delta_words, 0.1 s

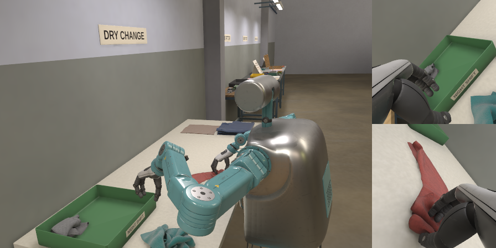R 168 721 1551, -9 100 -1, -99 -9 -11, 33, tips 15 23 124, 21 72 125, 4 71 125. L -158 518 942, -7 100 5, 85 8 -52, 43, tips 15 -18 124, 21 -75 125, 4 -76 126. Base. Camera 1539, -1 26 96, 100 5 0

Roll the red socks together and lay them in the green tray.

R left 2 down 2 tipright 1 close 7t500504500i500496500m500496500 L right 0 open 1t500500500m500501499
